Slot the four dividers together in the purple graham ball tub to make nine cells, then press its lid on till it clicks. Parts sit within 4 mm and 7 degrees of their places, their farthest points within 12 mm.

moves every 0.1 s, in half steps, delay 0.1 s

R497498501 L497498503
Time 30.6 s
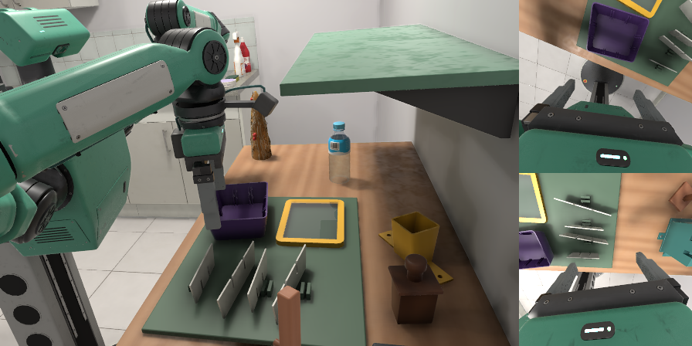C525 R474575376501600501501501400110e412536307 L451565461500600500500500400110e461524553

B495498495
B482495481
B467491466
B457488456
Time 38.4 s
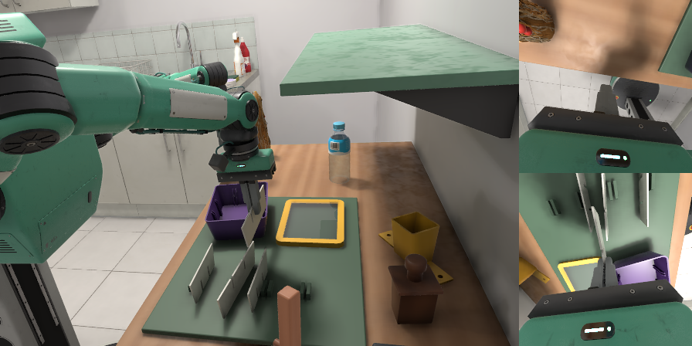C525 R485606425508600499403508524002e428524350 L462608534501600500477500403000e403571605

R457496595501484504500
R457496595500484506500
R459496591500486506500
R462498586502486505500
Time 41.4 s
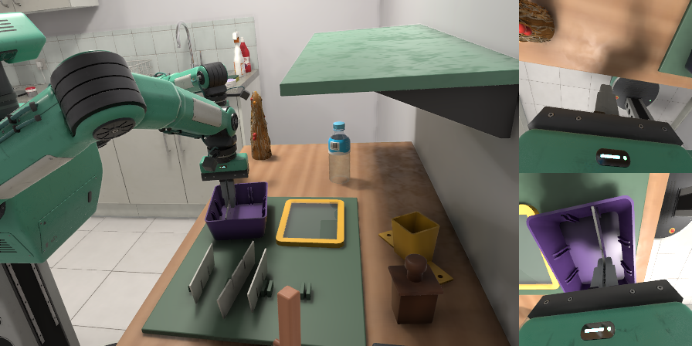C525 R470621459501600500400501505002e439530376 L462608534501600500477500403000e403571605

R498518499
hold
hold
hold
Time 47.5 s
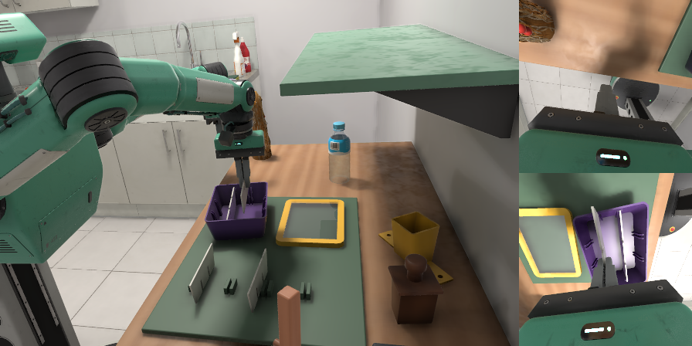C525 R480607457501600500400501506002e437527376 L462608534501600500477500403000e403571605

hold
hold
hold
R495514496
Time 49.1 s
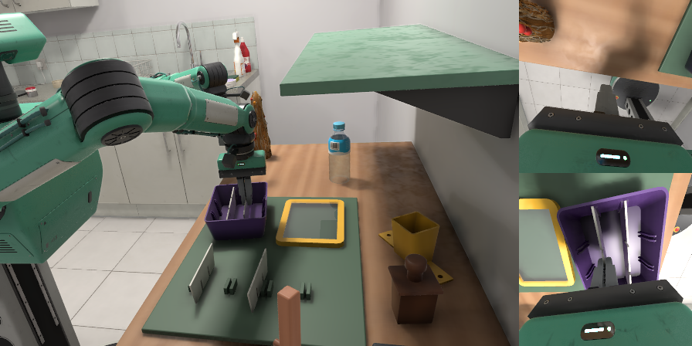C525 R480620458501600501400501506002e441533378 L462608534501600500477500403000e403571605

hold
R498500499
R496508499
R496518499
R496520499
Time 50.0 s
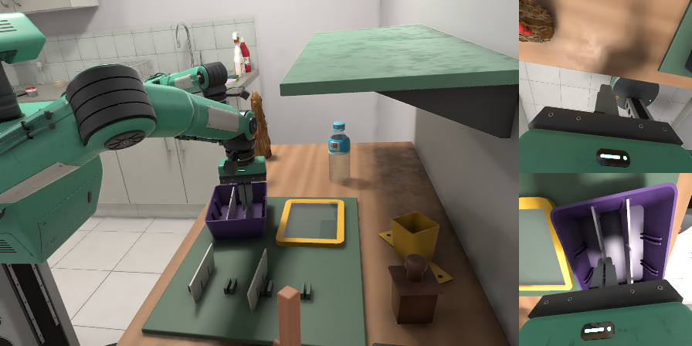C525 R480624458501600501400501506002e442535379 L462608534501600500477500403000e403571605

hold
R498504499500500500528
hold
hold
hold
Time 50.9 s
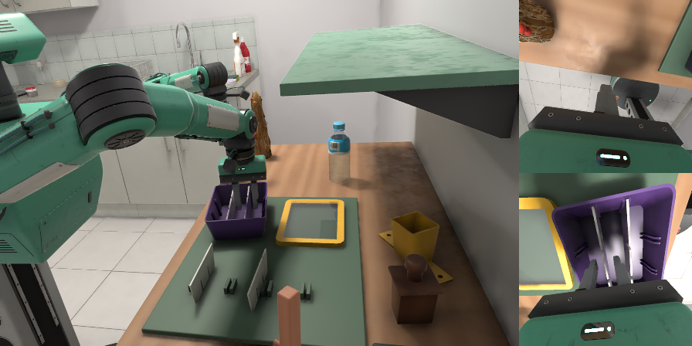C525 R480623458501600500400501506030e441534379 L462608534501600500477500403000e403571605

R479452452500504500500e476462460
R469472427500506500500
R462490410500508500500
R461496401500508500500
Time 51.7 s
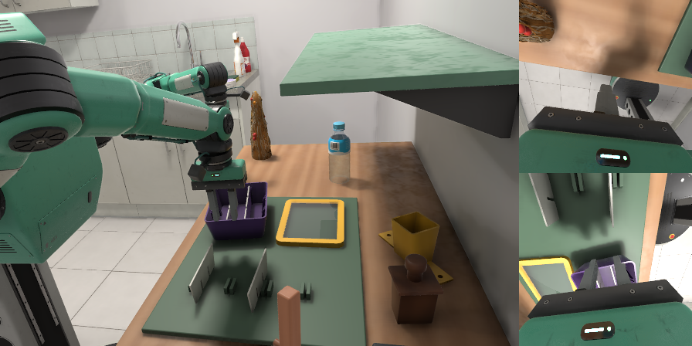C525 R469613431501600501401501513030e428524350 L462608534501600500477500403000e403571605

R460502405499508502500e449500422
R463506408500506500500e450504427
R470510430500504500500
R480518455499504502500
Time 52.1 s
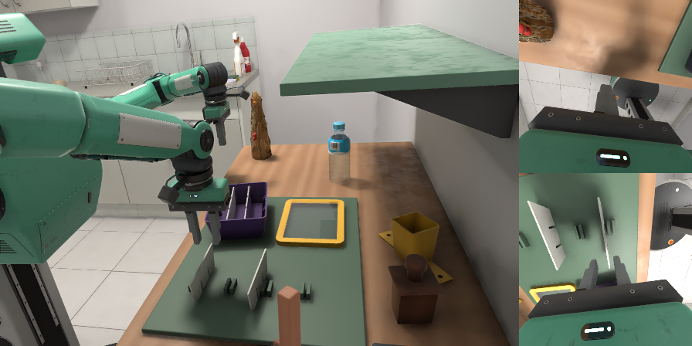C525 R460614408502600500402501519030e416523333 L462608534501600500477500403000e403571605

R490516480
R496508492
hold
hold
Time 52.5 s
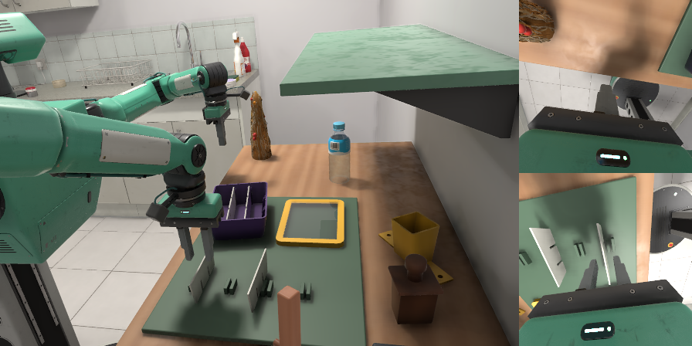C525 R458617402501600500402501521030e413525328 L462608534501600500477500403000e403571605

hold
R498518499
R499536497
R499538497
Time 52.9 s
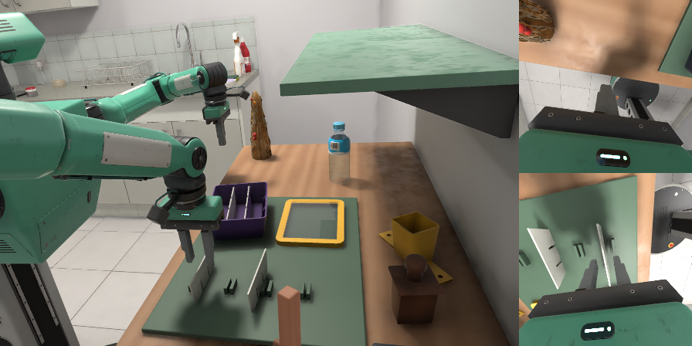C525 R458620402501600500402501521030e414525328 L462608534501600500477500403000e403571605

R499528497
R496514499501500498500
hold
hold
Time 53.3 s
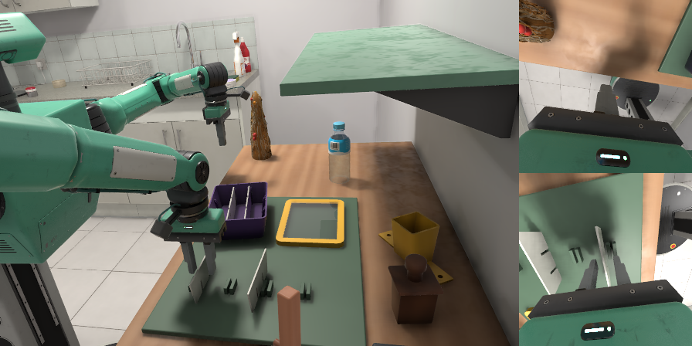C525 R458625402501600500402501521030e416528328 L462608534501600500477500403000e403571605

hold
R499498497500500500470
hold
hold
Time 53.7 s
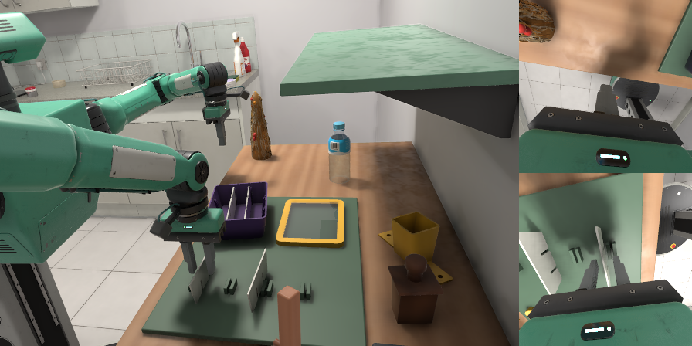C525 R458625401501600500402501521028e416528328 L462608534501600500477500403000e403571605

hold
R498496499
R498480499
R498460499e487482502
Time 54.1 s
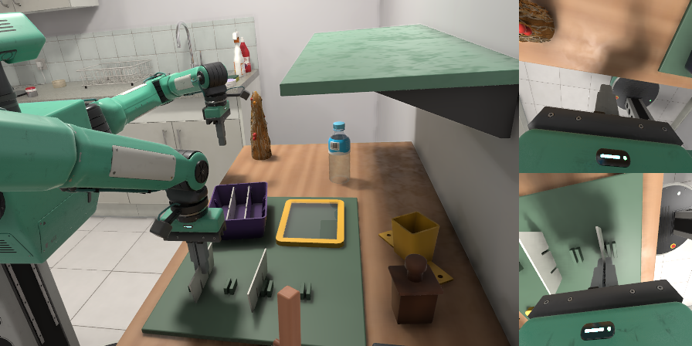C525 R458624401501600500402501521002e416528328 L462608534501600500477500403000e403571605

R499434502500504500500e478470503
R501418509500510500500e478466507
R506430525500522500500e494468523
R513454541500534500500e510470542
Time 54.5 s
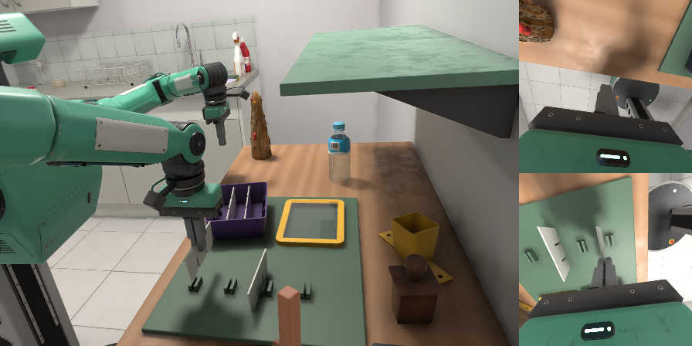C525 R459610403501600500404501526002e412522329 L462608534501600500477500403000e403571605

R518478555500544500500e526474558
R520490562500550500500e531476568
R519496564500554500500
R519498564501554498500
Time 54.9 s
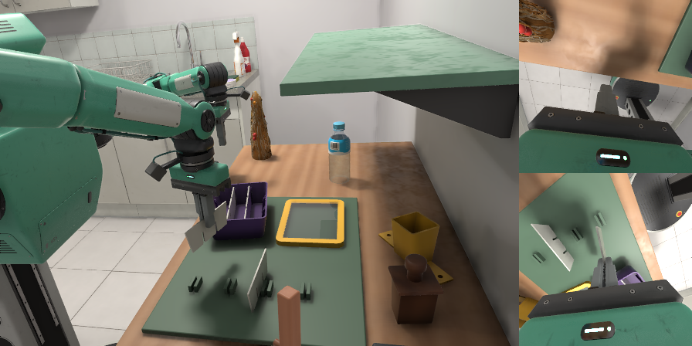C525 R463606415501600499418501557002e416516340 L462608534501600500477500403000e403571605

R519498564501554498500
R519498564501556498500
R519498564500554500500
R519498564500554500500e520486581
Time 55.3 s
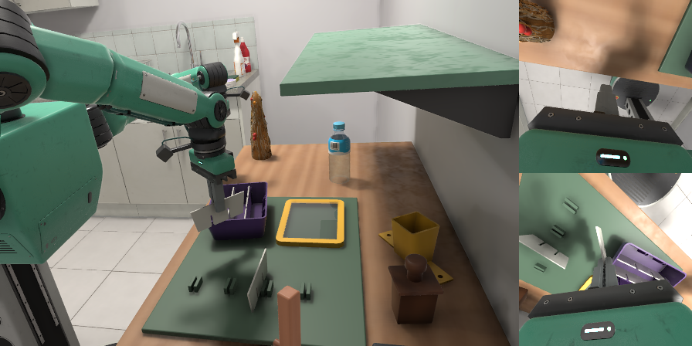C525 R468606430501600499447501585002e421512356 L462608534501600500477500403000e403571605

R519498564500554500500
R519496564501554498500
R517498559501550498500
R516500550501544498500
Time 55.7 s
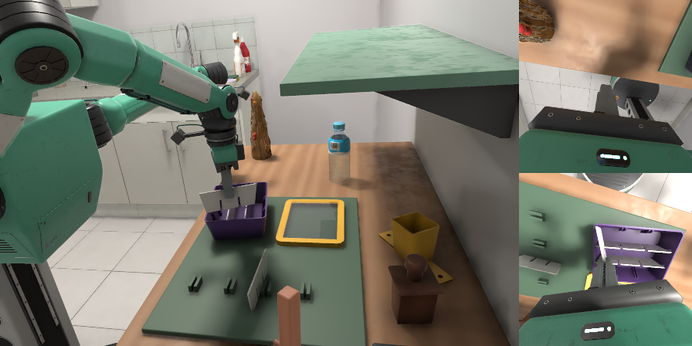C525 R472606442500600499480501598002e425510373 L462608534501600500477500403000e403571605

R511510536500532500500
R505516521500518500500
R500512506500508500500
R498502499501502498500
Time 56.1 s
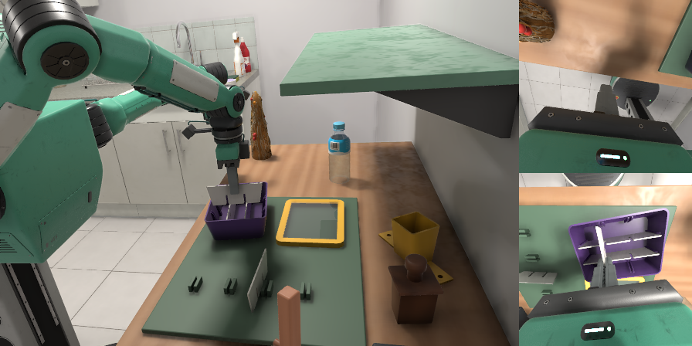C525 R475608451500600499505501600002e427510383 L462608534501600500477500403000e403571605

hold
hold
R498508499
R498518499503500499500
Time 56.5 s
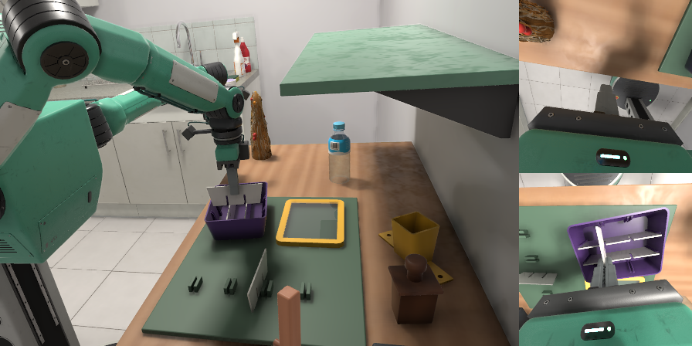C525 R474608451501600499505501600002e426510383 L462608534501600500477500403000e403571605

R499526497
R499526497
R496526499
R496522501
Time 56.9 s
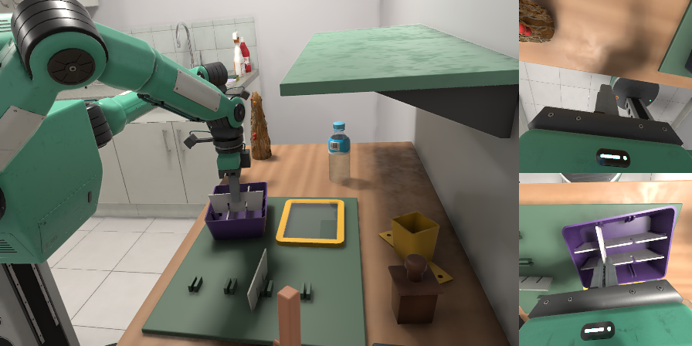C525 R475613451501600500505500600002e428512383 L462608534501600500477500403000e403571605

R496518499
R498514495
R497514497
R498514499
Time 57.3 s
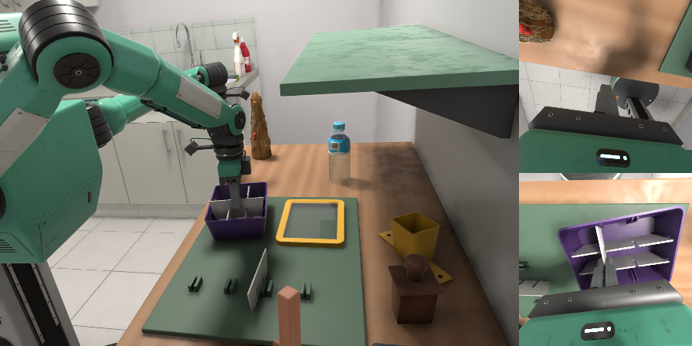C525 R474618451501600500505500600002e430514384 L462608534501600500477500403000e403571605

R498510499
hold
hold
hold
R499508497
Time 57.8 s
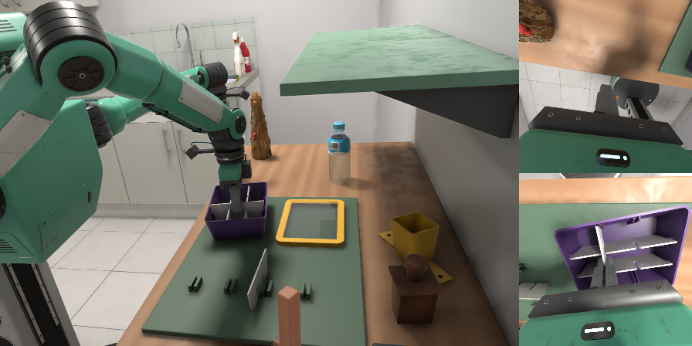C525 R475620451501600500505500600002e430515384 L462608534501600500477500403000e403571605

R499518497
R499522497
R498518499
hold
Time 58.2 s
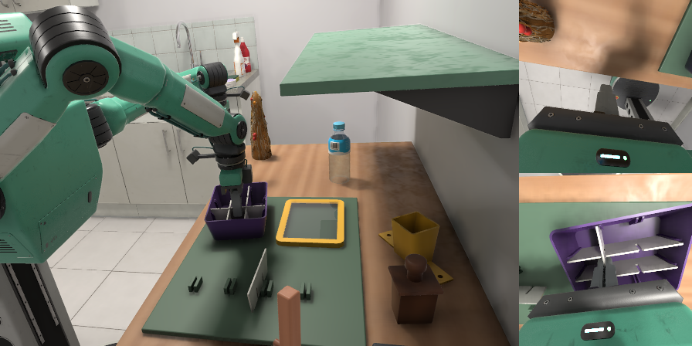C525 R475623451501600500505500600002e431516385 L462608534501600500477500403000e403571605

R496504499
hold
hold
R496504499500500500528
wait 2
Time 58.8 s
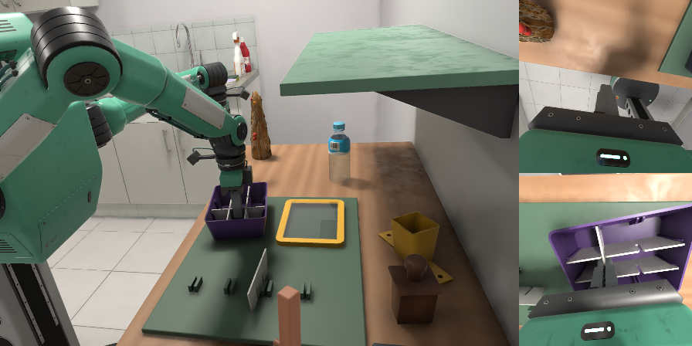C525 R475624451501600500505500600002e432517385 L462608534501600500477500403000e403571605

hold
R499486497
R499468497
R500452489500494500500e486482486
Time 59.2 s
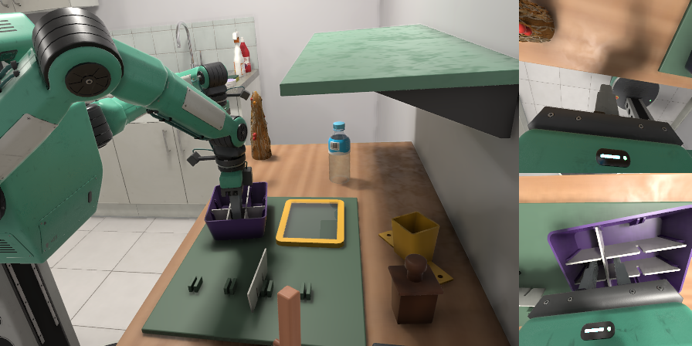C525 R475624451500600500505500600030e432517385 L462608534501600500477500403000e403571605

R503444474500484500500e483482470
R506454453500472500500
R509476433502458501500
R511494421502450501500
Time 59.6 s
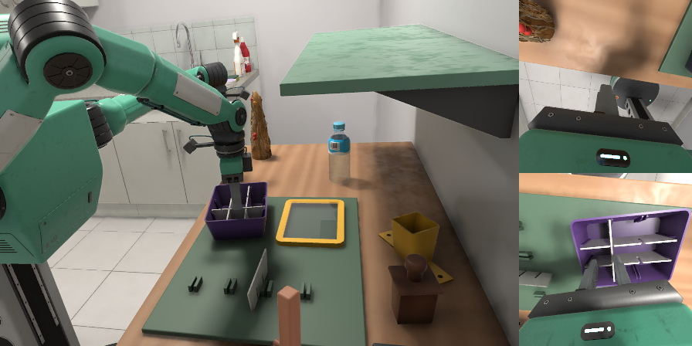C525 R476614446501600500494500600030e428513378 L462608534501600500477500403000e403571605

R513500416500446500500
R513500416500444500500
R513500417500444500500
R512500415500444500500e492526429
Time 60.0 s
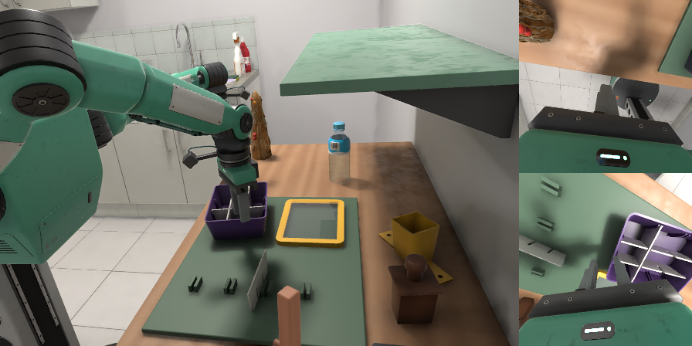C525 R479613429500600501456499590030e428518361 L462608534501600500477500403000e403571605

R512500415500444500500e487524431
R512500415500444500500
R513500416500446500500
R513500417500446500500
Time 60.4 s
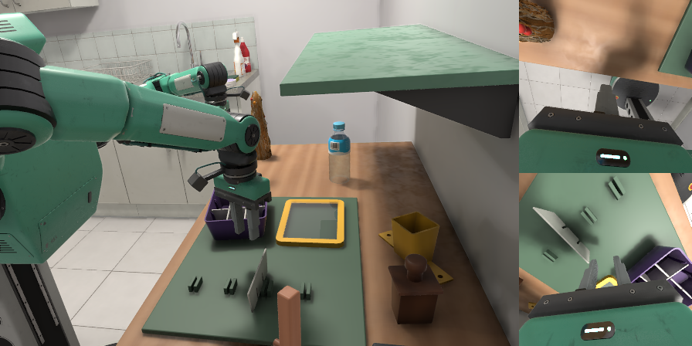C525 R482613413500600501427499568030e425523345 L462608534501600500477500403000e403571605

R512504419500448500500
R509510435500458500500
R504518459500474500500
R501518479500486500500
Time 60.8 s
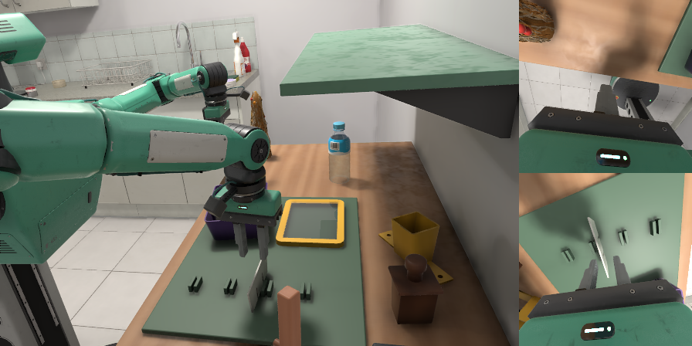C525 R485614395500600501405500533030e421530332 L462608534501600500477500403000e403571605

hold
hold
R498498499
hold
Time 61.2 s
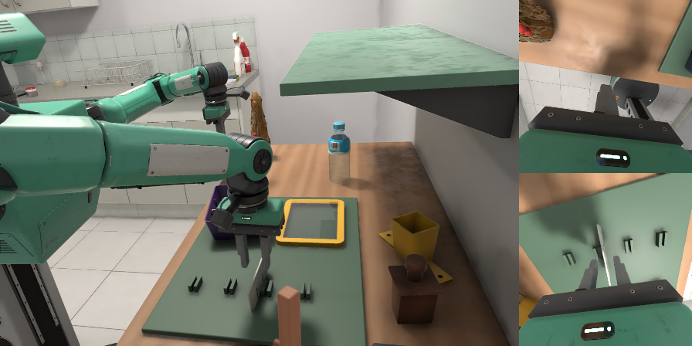C525 R486617392500600501404499527030e421532331 L462608534501600500477500403000e403571605

R498510499e505500508
R498528499498500499500
R498536499
R498532499499500497500
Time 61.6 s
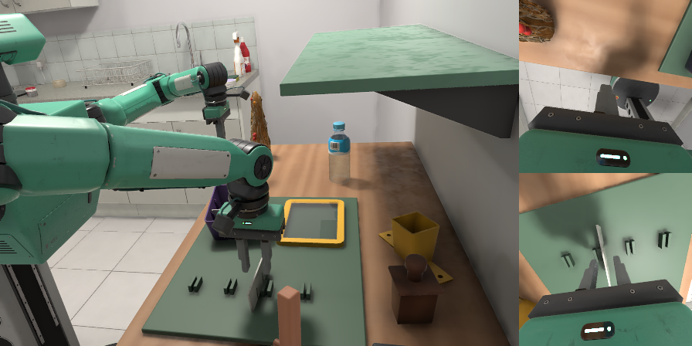C525 R486621392500600500404500527030e422532332 L462608534501600500477500403000e403572605

R498520499
hold
R497500497
hold
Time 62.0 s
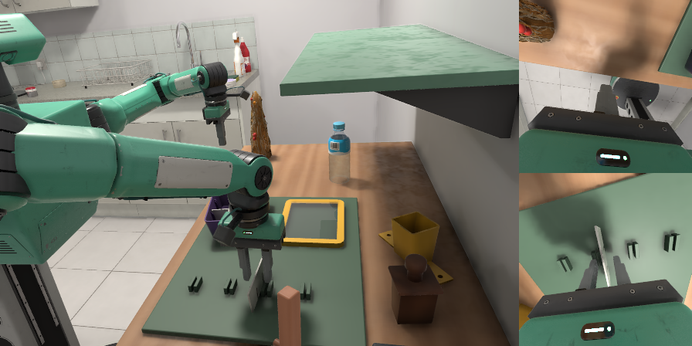C525 R486625392501600500404501527030e423534332 L462608534501600500477500403000e403572605

hold
hold
R498498499500500500470
hold
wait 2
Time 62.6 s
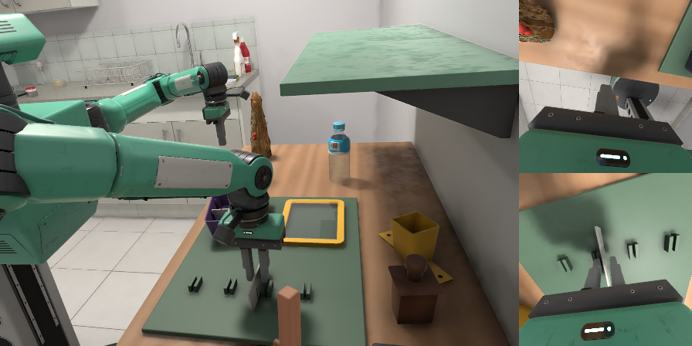C525 R486625392501600500404501527007e423534332 L462608534501600500477500403000e403572605

R496496499
R499482497
R498460499
R497434503500496500500
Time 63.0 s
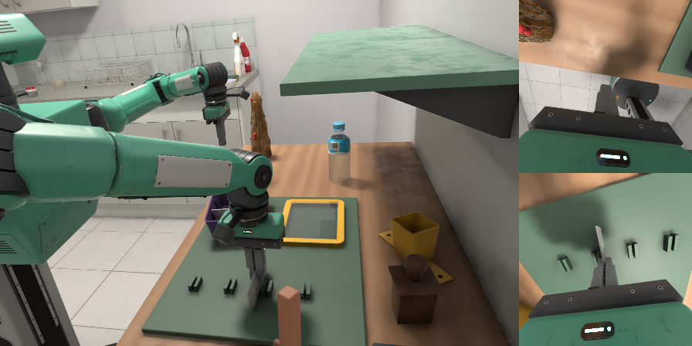C525 R486623392501600500404501527002e423534332 L462608534501600500477500403000e403572605

R496418511500492500500
R494430528502480501500e496474516
R492450546502466501500
R490474562500456500500
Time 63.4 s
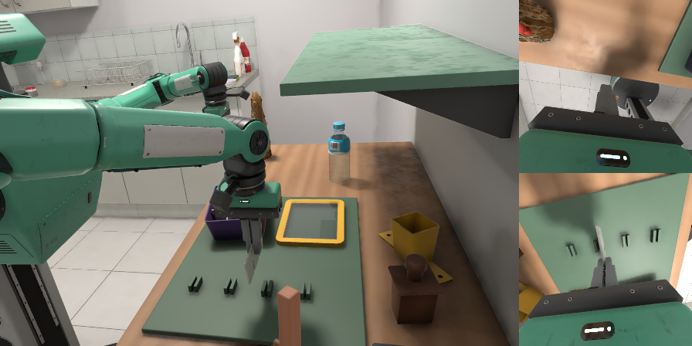C525 R485609395501600500402501519002e420528333 L462608534501600500477500403000e403571605

R489490571500450500500
R488498574500446500500
R488500574502446501500
R488498574503448499500e531508545
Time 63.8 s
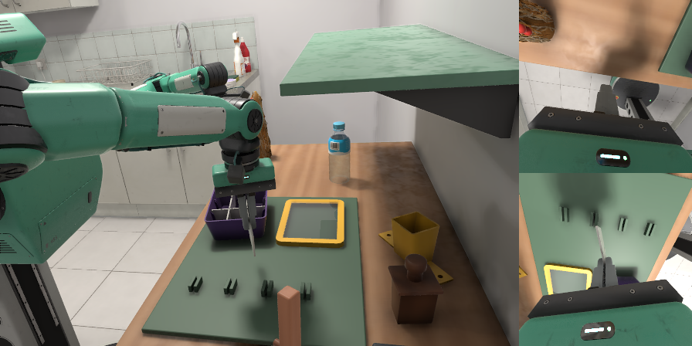C525 R483606410500600500401500483002e425528340 L462608534501600500477500403000e403571605

R488498574503448499500e529506549
R487498576500446500500
R488498574500446500500
R488498574502446501500
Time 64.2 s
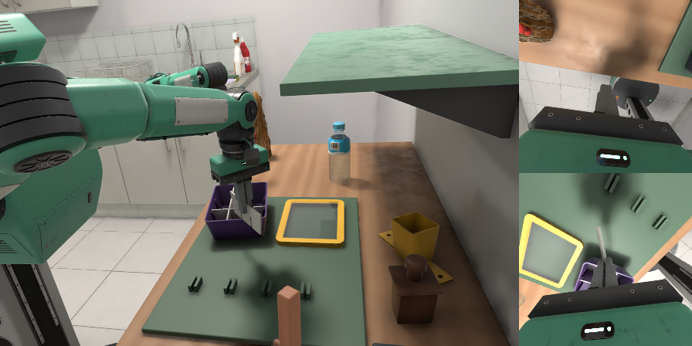C525 R481606425501600501413501451002e431529350 L462608534501600500477500403000e403571605

R486498574502448501500
R486498574500448500500
R488498574500446500500e523512559
R487498576503446499500
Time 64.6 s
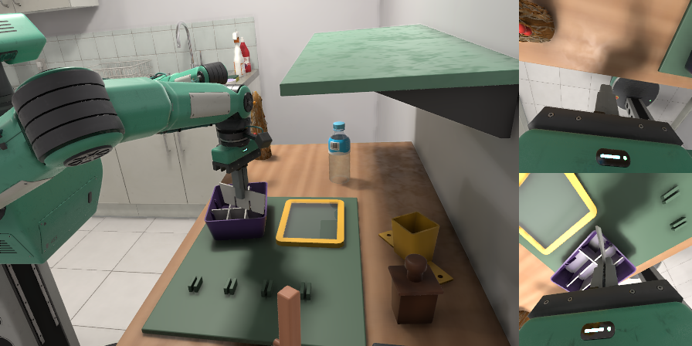C525 R479606443500600500443500418002e437533361 L462608534501600500477500403000e403571605

R488496574503448499500
R488498568500452500500
R489500560500456500500
R491510543500468500500
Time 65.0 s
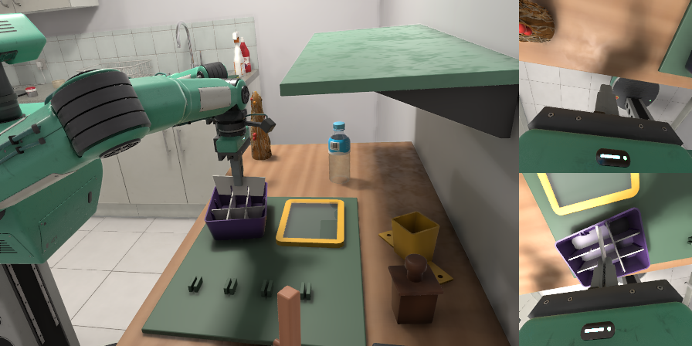C525 R477606459500600500478500402002e441536373 L462608534501600500477500403000e403571605

R494516523502482501500
R497510508
R498502499
hold
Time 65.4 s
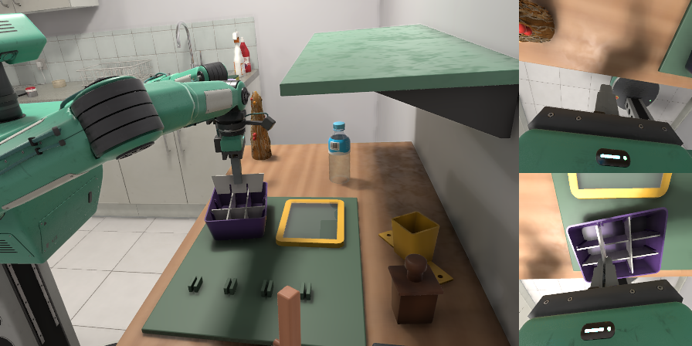C525 R476608466499600501495501400002e443539378 L462608534501600500477500403000e403571605

hold
R494508500499500497500
R494520500499500496500
R494526500
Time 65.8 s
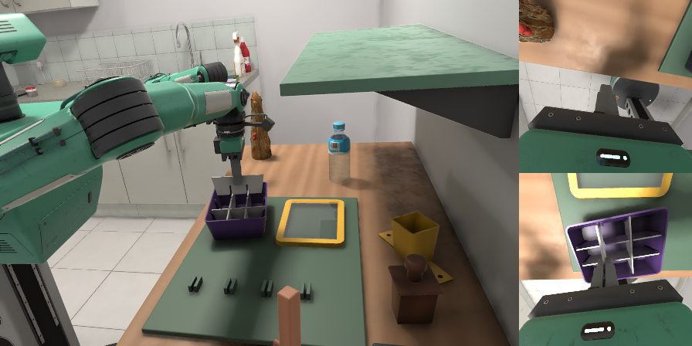C525 R475610466500600501495501400002e443539378 L462608534501600500477500403000e403571605

R497526497e504508506
R497524497
R499522497
R498518499
